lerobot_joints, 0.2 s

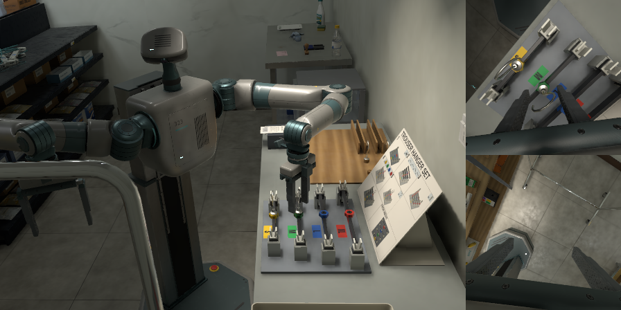R joints 61 124 -44 129 -64 97 -135, 220 -567 283, 0 0 -100, -54 -84 0, 128. L joints 90 27 -87 111 91 -93 -96, 534 68 125, 0 0 -100, 2 100 0, 60. Torso joints 698. Base. Camera 1255 -946 974, -62 63 -47, 74 67 -8
{"right_j1.pos": 61.5, "right_j2.pos": 124.1, "right_j3.pos": -43.6, "right_j4.pos": 128.6, "right_j5.pos": -64.2, "right_j6.pos": 96.7, "right_j7.pos": -135.1, "right_grip.pos": 100, "left_j1.pos": 90.4, "left_j2.pos": 26.5, "left_j3.pos": -87.0, "left_j4.pos": 111.3, "left_j5.pos": 91.4, "left_j6.pos": -92.8, "left_j7.pos": -96.2, "left_grip.pos": 47, "t1.pos": 698.0, "forward.pos": 0.0, "left.pos": 0.0, "turn_left.pos": 0.0}

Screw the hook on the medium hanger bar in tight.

{"right_j1.pos": 61.5, "right_j2.pos": 124.1, "right_j3.pos": -43.5, "right_j4.pos": 128.5, "right_j5.pos": -64.1, "right_j6.pos": 96.8, "right_j7.pos": -135.1, "right_grip.pos": 100, "left_j1.pos": 90.8, "left_j2.pos": 26.5, "left_j3.pos": -87.4, "left_j4.pos": 111.2, "left_j5.pos": 91.7, "left_j6.pos": -92.5, "left_j7.pos": -62.3, "left_grip.pos": 47, "t1.pos": 697.1, "forward.pos": 0.0, "left.pos": -0.2, "turn_left.pos": 0.0}
